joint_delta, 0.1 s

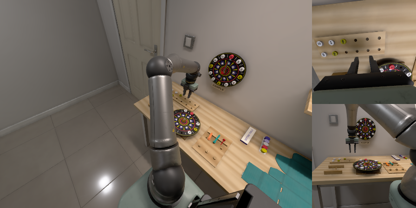R joints 30 46 -48 86 37 64 4, 331 -503 103, 0 0 -100, -100 -2 0, 31. Torso joints 459. Base. Camera -6 97 672, 53 -46 -72, -66 -76 0

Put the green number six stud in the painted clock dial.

R525561523391514533545500
